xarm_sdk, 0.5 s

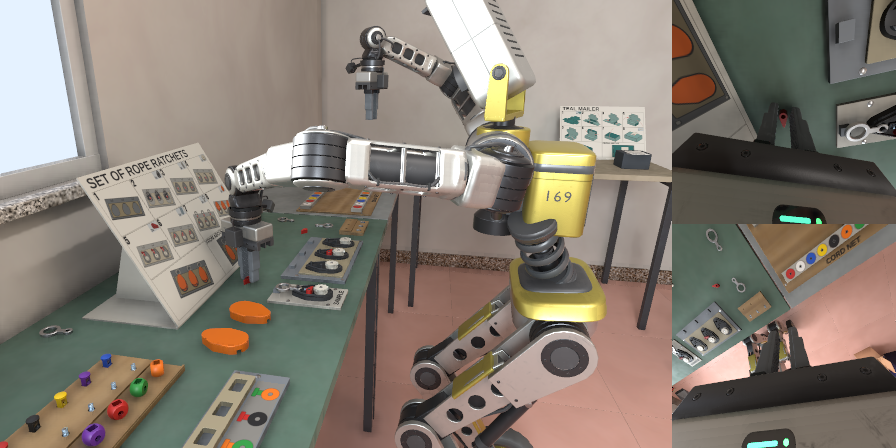R 391 -329 314, -1 0 -100, -27 -96 0, 15. L 532 196 16, 0 0 -100, -93 36 0, 18. Base. Camera 89 1001 425, 28 -91 -31, -96 -29 0
right.set_servo_cartesian([390.9, -329.0, 313.6, -179.9, 0.3, -15.4])
right.set_gripper_position(113)
left.set_servo_cartesian([531.9, 196.4, 15.9, 179.9, -0.1, -110.9])
left.set_gripper_position(139)
base.move(0.0, 0.0, 0.0)

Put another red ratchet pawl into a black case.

left.set_servo_cartesian([531.2, 195.6, 19.9, 179.9, -0.2, -111.0])
left.set_gripper_position(0)
